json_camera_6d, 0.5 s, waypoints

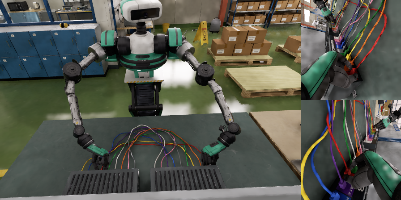R -242 349 806, 5 99 -16, 99 -2 17, 6, tips 19 32 124, 16 61 125, 7 45 63, -10 42 56, -22 41 51. L 288 327 803, 0 99 11, 100 0 -4, 5, tips 20 -34 124, 16 -63 125, 6 -45 63, -10 -43 56, -22 -42 51. Base. Camera 795, -3 -81 -59
{"right": {"position": [-0.242, 0.349, 0.806], "rotation": [-0.162, 0.163, 0.973, 0.986, -0.022, 0.167], "gripper": 0.006, "thumb": [0.019, 0.032, 0.124], "index": [0.016, 0.061, 0.125], "middle": [0.007, 0.045, 0.063], "ring": [-0.010, 0.042, 0.056], "little": [-0.022, 0.041, 0.051]}, "left": {"position": [0.288, 0.327, 0.803], "rotation": [0.037, -0.107, 0.994, 0.999, 0.000, -0.037], "gripper": 0.005, "thumb": [0.020, -0.034, 0.124], "index": [0.016, -0.063, 0.125], "middle": [0.006, -0.045, 0.063], "ring": [-0.010, -0.043, 0.056], "little": [-0.022, -0.042, 0.051]}, "base": [0.000, 0.000, 0.000]}

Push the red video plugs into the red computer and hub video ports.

{"right": {"position": [-0.242, 0.355, 0.800], "rotation": [-0.129, 0.170, 0.977, 0.989, -0.049, 0.139], "gripper": 0.000, "thumb": [0.020, 0.066, 0.108], "index": [0.022, 0.026, 0.107], "middle": [0.007, 0.045, 0.063], "ring": [-0.011, 0.043, 0.056], "little": [-0.021, 0.041, 0.051]}, "left": {"position": [0.291, 0.327, 0.800], "rotation": [0.035, -0.099, 0.994, 0.999, -0.004, -0.036], "gripper": 0.000, "thumb": [0.021, -0.068, 0.107], "index": [0.022, -0.029, 0.109], "middle": [0.006, -0.045, 0.063], "ring": [-0.011, -0.043, 0.056], "little": [-0.022, -0.042, 0.051]}, "base": [0.000, 0.000, 0.000]}
